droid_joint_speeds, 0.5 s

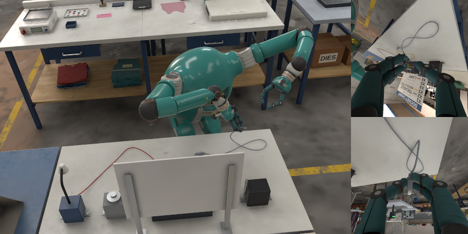R joints 126 76 -76 137 88 -60 -49, 428 -48 134, 31 44 -84, -81 59 0, 4, tips 0 -11 145, 12 10 147, -12 11 146. L joints 147 98 -104 125 -37 50 67, 417 116 204, 3 -73 -68, 90 31 -29, 24, tips 0 21 145, 12 -20 146, -12 -20 146. Torso joints 347. Base. Camera 1350 -842 1207, -69 34 -64, 48 88 -5

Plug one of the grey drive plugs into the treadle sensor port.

[-0.20, -0.07, 0.14, -0.24, 0.68, 0.31, -1.48, 1.00, 0.000, 0.000, 0.000, 0.000, 0.000, 0.000, 0.000, 0.000, 0.000, -0.02, -0.17, 0.01, 0.14, -0.11, -0.30, 0.19, 0.81, 0.000, 0.000, 0.000, 0.000, 0.000, 0.000, 0.000, 0.000, 0.000, 0.000, 0.000, 0.000, 0.000]
